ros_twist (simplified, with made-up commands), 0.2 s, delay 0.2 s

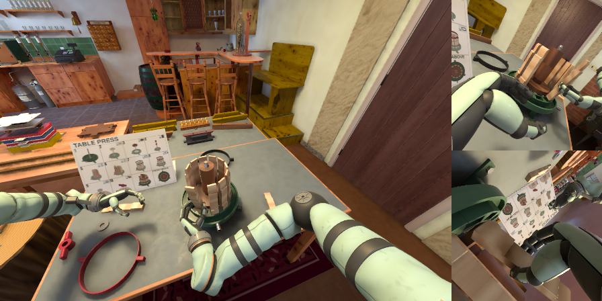R 429 92 155, 98 -21 2, 21 97 -9, 25, tips 13 20 104, 19 58 105, 6 58 105. L 428 320 141, -48 -85 -22, -87 49 1, 42, tips 13 -12 104, 20 -66 105, 5 -67 106. Base. Head 0 32. Camera 134 -9 629, 78 0 -62, 0 -100 -1

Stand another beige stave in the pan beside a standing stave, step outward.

right_twist: {linear: {x: 0.008, y: -0.002, z: -0.024}, angular: {x: 0.01, y: 0.01, z: 0.00}}
right_gripper: {position: 0.010}
right_thumb: {thumb_x: 0.000, thumb_y: 0.000, thumb_z: 0.000}
right_index: {index_x: 0.000, index_y: 0.000, index_z: 0.000}
right_middle: {middle_x: 0.000, middle_y: 0.000, middle_z: 0.000}
left_twist: {linear: {x: 0.000, y: 0.000, z: 0.000}, angular: {x: 0.00, y: 0.00, z: 0.00}}
left_gripper: {position: 0.043}
left_thumb: {thumb_x: 0.000, thumb_y: 0.000, thumb_z: 0.000}
left_index: {index_x: 0.000, index_y: 0.000, index_z: 0.000}
left_middle: {middle_x: 0.000, middle_y: 0.000, middle_z: 0.000}
cmd_vel: {linear: {x: 0.000, y: 0.000}, angular: {z: 0.00}}
head: {pan: 0.00, tilt: 0.00}
